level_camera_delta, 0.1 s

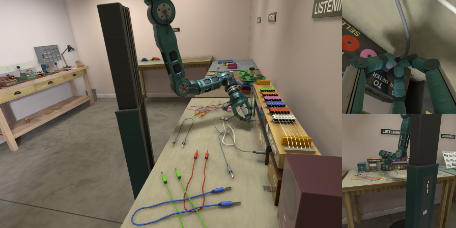R 359 462 960, 40 91 -15, 11 12 99, 8, tips 0 -19 152, 7 4 149, -8 4 151. Base. Camera 505, -4 38 92, 100 10 0

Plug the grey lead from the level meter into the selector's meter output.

R501499501500501502492t500518492i485491490m520489486 B500500500
